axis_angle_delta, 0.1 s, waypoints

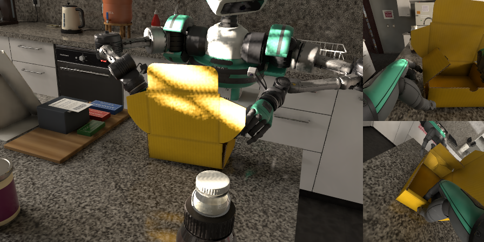R 527 -65 49, 1 7 -100, -1 100 7, 0, tips 15 36 124, 16 54 125, 7 45 63, -10 43 56, -22 42 50. L 488 150 78, 41 -56 -72, -91 -26 -33, 56, tips 15 2 124, 14 -96 126, 6 -44 74, -10 -40 66, -27 -83 109. Base. Camera 1341 290 474, -86 -31 -40, -36 93 5

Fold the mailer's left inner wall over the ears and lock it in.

right position: -0.1 0.1 -0.7; rotation: 0.48 0.51 -0.72 0.5; thumb: 0.6 3.1 -1.5; index: 0.6 -2.8 -1.5; middle: 0.0 0.0 0.1; ring: 0.0 0.0 0.0; little: 0.1 -0.1 0.1
left position: 0.2 -0.5 -0.1; rotation: -0.20 -0.05 -0.98 8.7; thumb: 0.0 0.0 0.0; index: 0.1 0.1 0.0; middle: 0.0 0.0 0.0; ring: 0.0 0.0 -0.1; little: 0.0 0.0 0.0
base: 0.0 0.0 0.0
